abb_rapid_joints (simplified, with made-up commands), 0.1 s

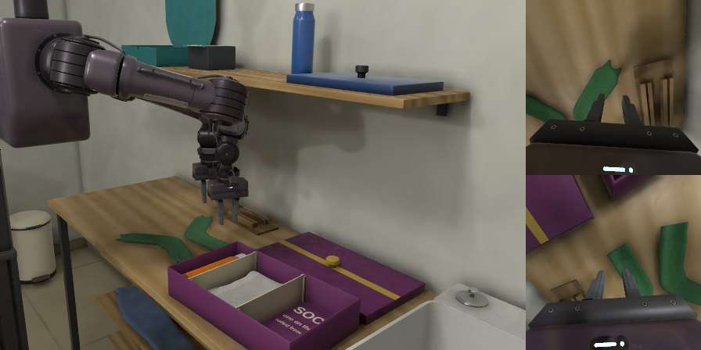R joints 75 31 -101 82 -70 -10 70, 498 -149 87, 0 0 -100, -94 33 0, 31. L joints 74 4 -97 47 -73 -7 24, 565 42 86, 0 0 -100, 94 -33 0, 31. Torso joints 843. Base. Camera -269 -1209 607, 62 73 -28, 77 -64 2
T_ROB_R: MoveAbsJ [75.1,30.7,-100.7,81.6,-69.7,-10.4,69.8], v10, fine, tool0;
T_ROB_R: g_MoveTo 30.9;
T_ROB_L: MoveAbsJ [73.6,4.1,-96.7,46.9,-72.9,-7.0,23.6], v10, fine, tool0;
T_ROB_L: g_MoveTo 31.4;
Set_torso [843.1];
Set_base [0.0,0.0,0.0];

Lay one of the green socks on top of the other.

T_ROB_R: MoveAbsJ [74.1,30.2,-100.9,80.5,-68.8,-10.7,69.6], v50, fine, tool0;
T_ROB_L: MoveAbsJ [72.9,3.2,-97.4,44.8,-71.9,-6.5,22.0], v100, fine, tool0;
Set_base [0.1,0.2,0.0];
